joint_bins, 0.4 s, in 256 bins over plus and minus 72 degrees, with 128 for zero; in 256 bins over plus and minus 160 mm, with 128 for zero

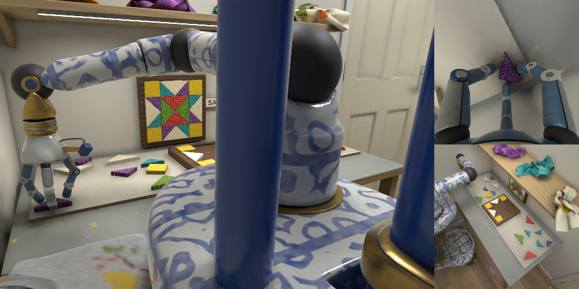R joints 5 85 78 93 -85 78 -32, 452 316 31, 0 -1 -100, -48 88 -1, 42, tips 0 -29 146, 26 15 146, -25 15 146. Torso joints 544. Base. Camera -238 275 339, 84 -45 -29, -47 -88 2

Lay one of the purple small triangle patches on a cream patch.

128 128 127 128 128 127 128 59 128 132 127 124 126 126 132 126 126 128 128 128 128
